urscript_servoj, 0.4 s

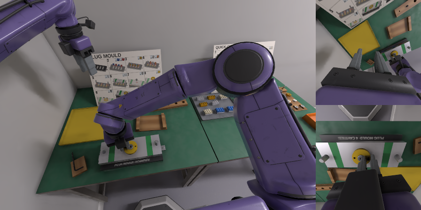R joints 125 -3 61 99 107 70 53, 373 87 88, 0 0 -100, -18 98 0, 16. L joints 125 21 66 55 -13 -126 -146, 599 180 321, 0 0 -100, -65 -76 0, 38. Torso joints 682. Base. Camera 128 -13 596, 66 -11 -74, -17 -99 0
servoj([2.1872, -0.0547, 1.0660, 1.7313, 1.8625, 1.2206, 0.9300]) # right
rq_move(212) # right
servoj([2.1903, 0.3659, 1.1518, 0.9663, -0.2323, -2.1924, -2.5446]) # left
rq_move(153) # left
set_torso([0.682])
set_base([0.000, 0.000, 0.0000])

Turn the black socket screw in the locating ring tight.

servoj([2.1299, -0.0231, 1.1085, 1.7370, 1.7675, 1.2675, -0.0575]) # right
servoj([2.1900, 0.3692, 1.1519, 0.9726, -0.2362, -2.1876, -2.5450]) # left
set_torso([0.683])
set_base([0.000, 0.000, -0.0003])
